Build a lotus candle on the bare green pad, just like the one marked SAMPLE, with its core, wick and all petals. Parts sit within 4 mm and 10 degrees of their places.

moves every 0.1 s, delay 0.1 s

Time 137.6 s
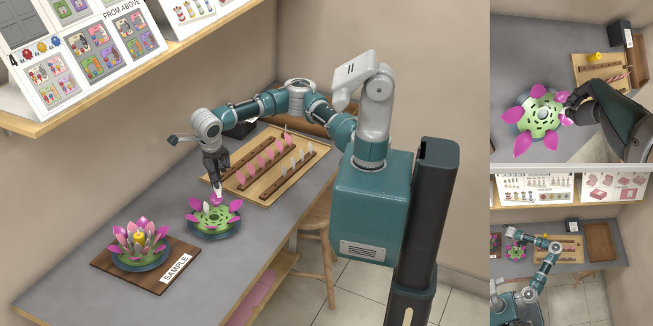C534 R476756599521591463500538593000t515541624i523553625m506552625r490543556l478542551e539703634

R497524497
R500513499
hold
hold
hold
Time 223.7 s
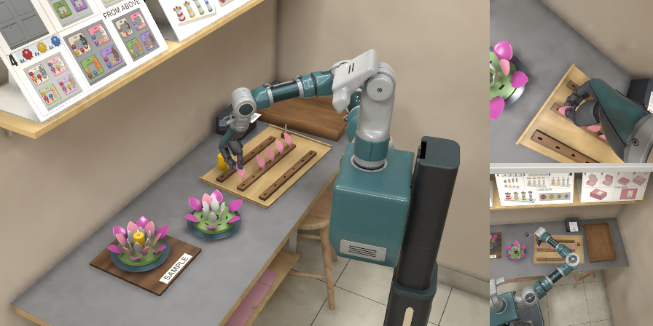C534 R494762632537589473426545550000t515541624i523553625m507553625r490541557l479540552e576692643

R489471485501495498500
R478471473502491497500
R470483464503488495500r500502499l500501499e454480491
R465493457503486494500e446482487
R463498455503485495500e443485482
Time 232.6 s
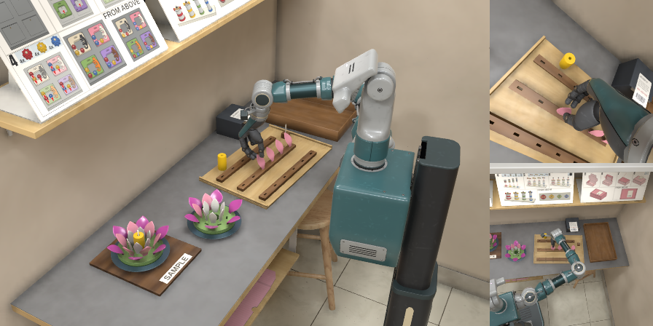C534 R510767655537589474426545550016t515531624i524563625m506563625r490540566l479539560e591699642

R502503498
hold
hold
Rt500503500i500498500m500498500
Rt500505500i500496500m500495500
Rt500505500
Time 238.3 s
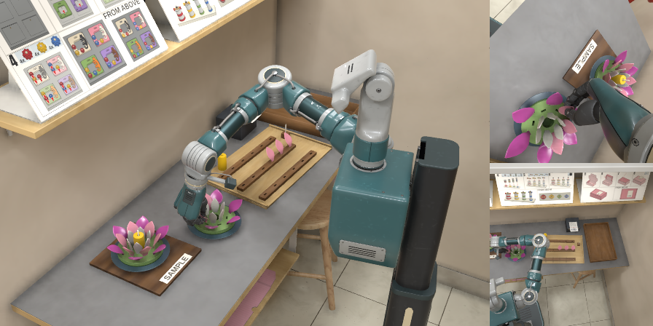C534 R467764572517581556451557434000t515541624i523554625m507553625r490542556l478542551e521686620

Rt501516494i499493497r500501500
R501500499
hold
hold
hold
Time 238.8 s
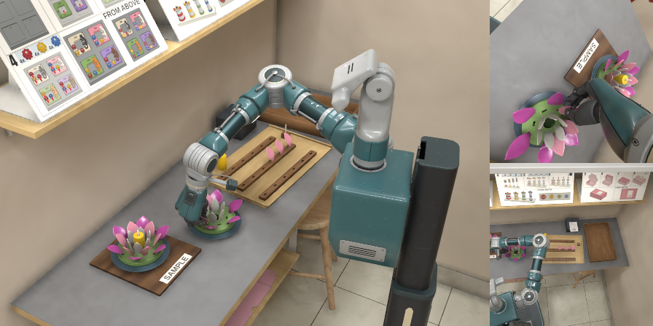C534 R467765573517581556450556434000t515541624i524554625m507553625r490543556l478542551e521686620

R501500498
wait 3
R501501499
R500503499501499500500
R500504499m498489494
R501503498
hold
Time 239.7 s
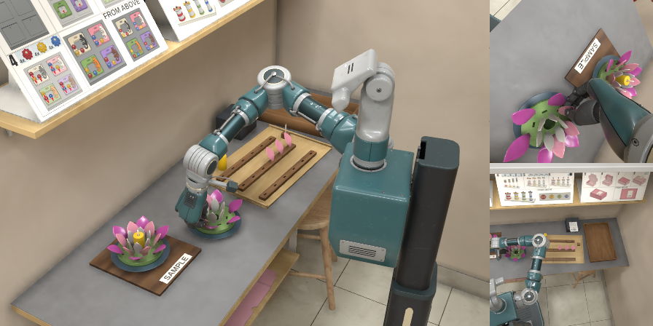C534 R467767573517580557451557434000t515541624i524554625m507553625r490543556l478542551e520686620

R502501499m499490495
R502500499498500501500
R503499500496500502500
R502498502493500501500
R501498503490500499500
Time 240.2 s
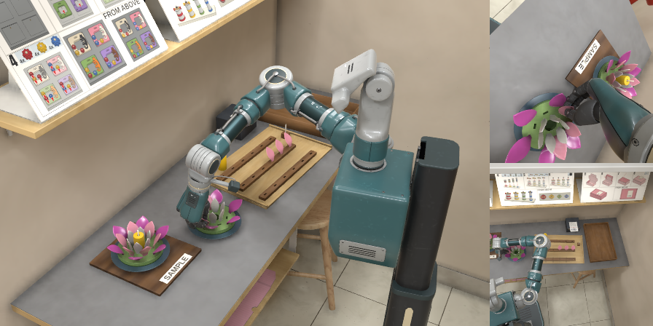C534 R468767573515583554450554432000t515541624i524554625m506552625r490543556l478542551e522687621

R500498505489501498500
R499498505488501497500
R498499505489501496500
R498500504490501496500
R499501503494500497500
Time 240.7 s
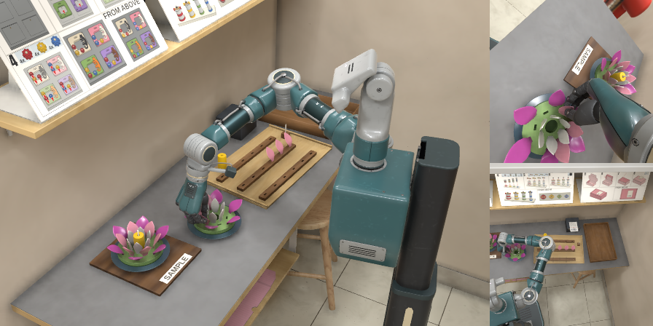C534 R468767575520591537452542423000t515541624i524554625m506552625r490543556l478542551e528692627

hold
R500500499
hold
hold
hold
R501501499
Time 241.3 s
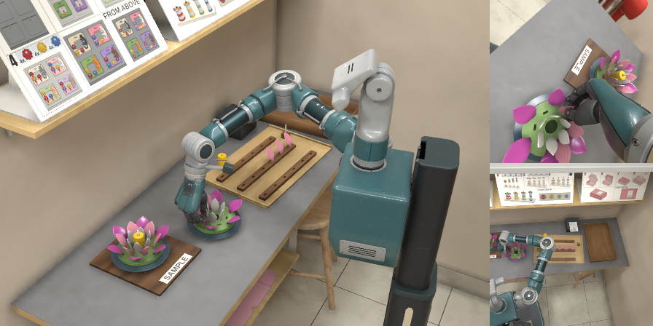C534 R467767575522592533453540421000t515541624i524554625m507552625r490543556l478542551e529693628

R501502499
R501503499
R501502499t501513495i499495498m499493496
Rt500504499i500498500m500497499
R501501500t500499500i500501500m500501500
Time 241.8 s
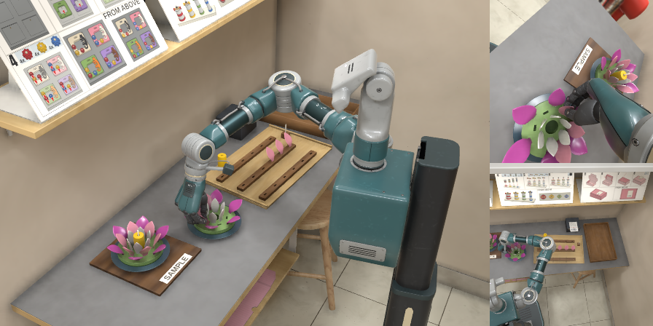C534 R467768575522592533453540421000t515541624i524554625m506552625r490543556l478542551e529694628

Rt500499500i500501500m500501500
Rt500498500i500502500m500502500
Rt500498500i500503500m500502500
Rt500497500i500504500m500504500
Ri500502500m500504500r500499501l500499501
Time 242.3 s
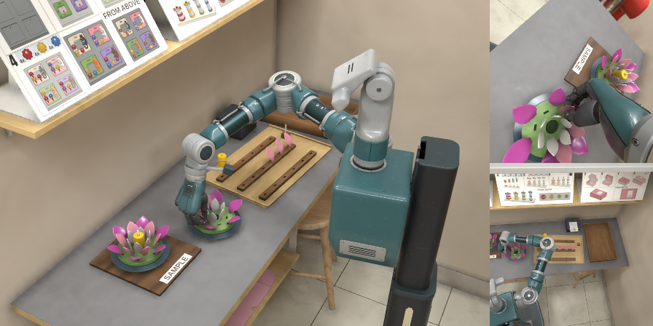C534 R467768576522592533453540421003t515538625i525557625m507555626r490543556l478542551e529694628

Rr500497503l500500503
Rt500499500i499500500r500498506l500499504
R500498498r500499504l501497504
R498491494r500500503l501498505
R495482490r500500502
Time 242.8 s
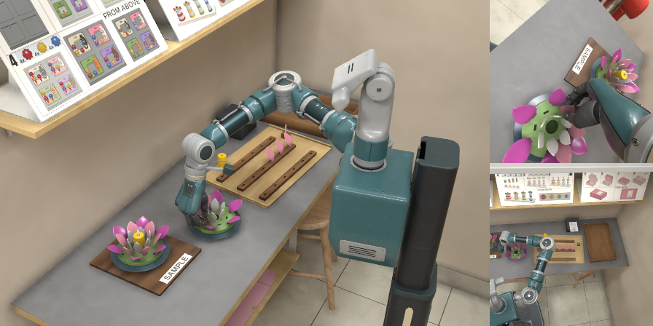C534 R467768576522592533453540421008t515535624i524558625m507559626r490540561l478539556e529694628

R496476491501501500500r500500502e497487496
R500475498501504500500r500500502l500500502e502485499
R507483513500509500500r500500502
R513493527500514499500r500500502
R518500538500517499500r500500502
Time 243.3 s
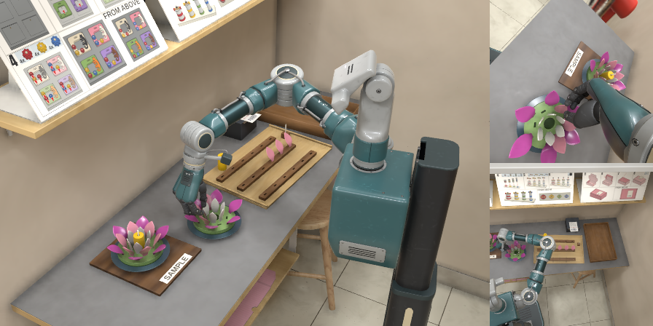C534 R467758577524592532446540426008t515535624i524558625m507559626r490540564l478539559e530688628

R520500540501519500500
R521499541501520500500e537498518
R520499541501520499500
R520500542501520499500
R521501542500520499500t500497500i500503500m500502500
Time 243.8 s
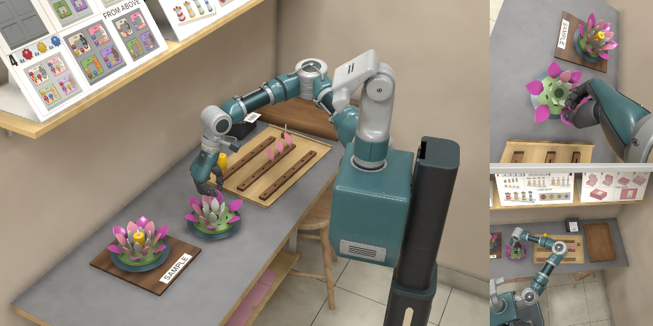C534 R478758598535591522424541449008t515535624i524558625m507559626r490540566l478539560e548689637

R521499542500520499500t500496500i500504500m500503500
R521499542501519499500m500503500
R520499542501519499500e532504506
R521499542501520499500e531503504
R521499542500520499500
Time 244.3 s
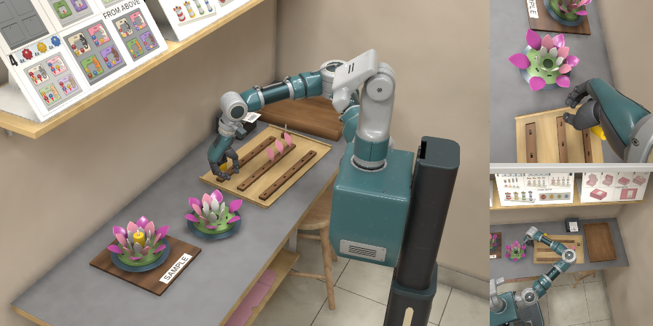C534 R489758620541591508412542479015t515532624i524562625m507562626r490540566l478539560e567692642

R521499542500520499500
R521499543500520499500
R522500543501520499500
R522500542501520499500
R522499542500519499500
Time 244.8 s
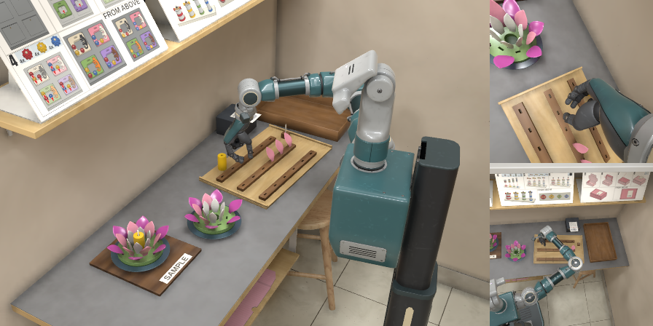C534 R500758642543590493411544511016t515531624i524562625m507562626r490540566l478539560e582696643

R521499542500519499500
R522499542500520499500
R521499540500519499500e512501498
R520499538500518499500e508499498
R515499529501514500500
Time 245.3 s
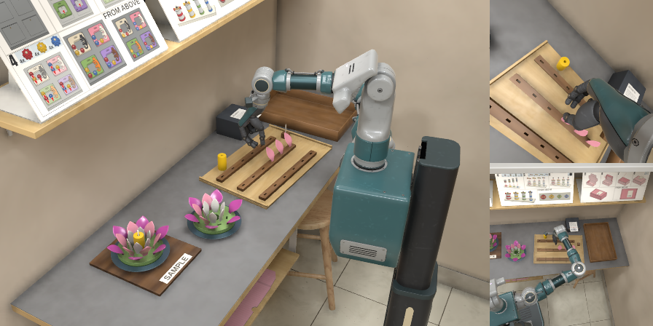C534 R511758663539589477421545541016t515531624i524562625m507562626r490540566l478539560e591698642

R511501518501509500500
R508506506
R507510498500501500500
R505508496
hold
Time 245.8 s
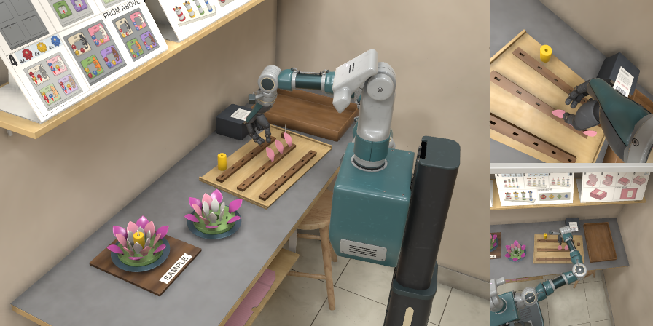C534 R516761669536589473426545550016t515531624i524562625m507562626r490540566l478539560e594699642

hold
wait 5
R501502498
R503505496501500500500
R505509495
R506511495
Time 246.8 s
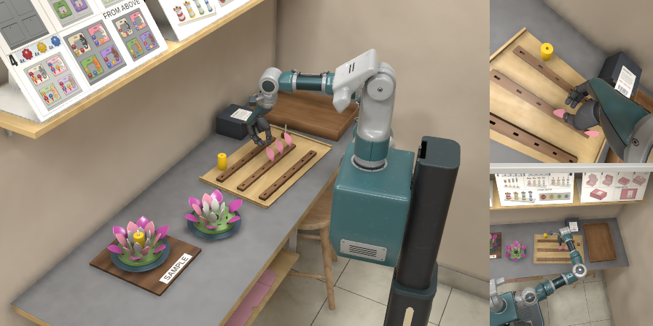C534 R516763669536589473426545550016t515531624i524562625m507562626r490540566l478539560e595700642

R505511495
R505510495
R504508496
R503506497
R502503498
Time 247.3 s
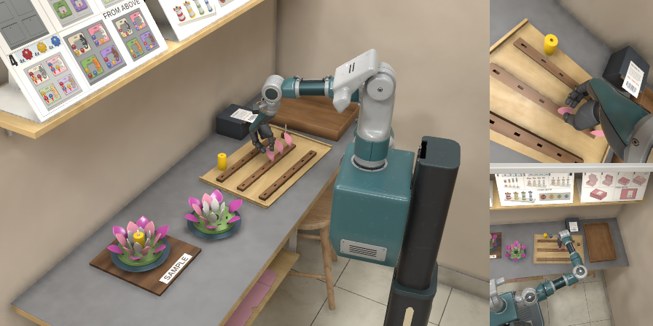C534 R519768667536589474426545550016t515531624i524562625m507562626r490540566l478539560e597701641

hold
hold
Rt500506500i500496500m500494500
hold
Rt500506500i500496500m500494500
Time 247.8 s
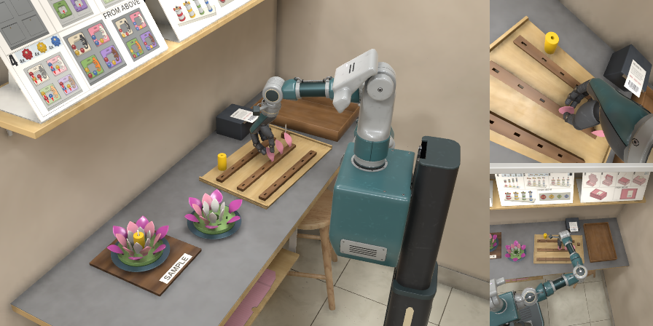C534 R519769667536589474426545550011t515534625i524561625m507559626r490540566l478539560e597701641

Rt500505500i500495500m500494500
Rt500505500m500494500
Rt500505500i500495500
R501498499t500500499i500495500m500499499
R501496499t500506498i500499499m499496498
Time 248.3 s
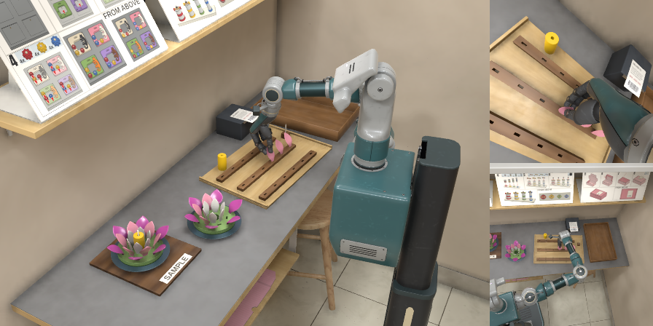C534 R519769667536589474426545550000t515539625i524554626m507553627r490540566l478539560e597701641

R501492498t501514495i499496498m499493496r500500498l501500498
R501488498t502521492i498495497m499490495r500500497
R501485499t502520492i498492497m499490495l501500497
R500484499r500500497
R500486499r500500497l501500497
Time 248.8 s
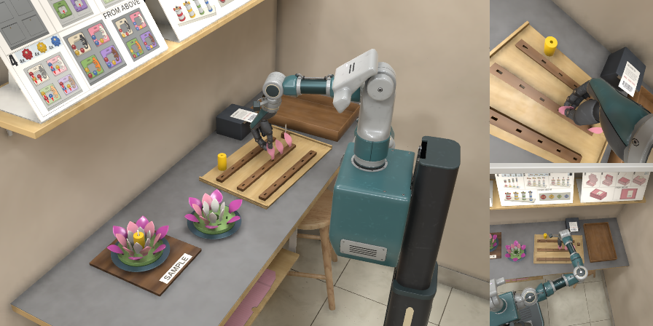C534 R519764667536589474426545550000t515541624i524554625m507552626r490540563l479539557e598701641

Rr500500497
Rr500500497l500500498
Rr500500497l500500498
hold
R500491496500499499500r500501498l500501498
R499476493500496499500
